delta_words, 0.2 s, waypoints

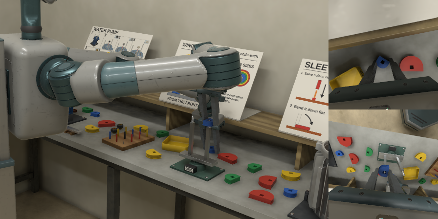R 188 501 1547, 18 96 23, -79 0 61, 34. L 226 689 1758, 19 96 22, 76 0 -65, 46. Base. Camera 707, 1 29 96, 100 -5 0

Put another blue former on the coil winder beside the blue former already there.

R down 29 tipaway 0 close 10 L down 1 tipaway 0 close 10
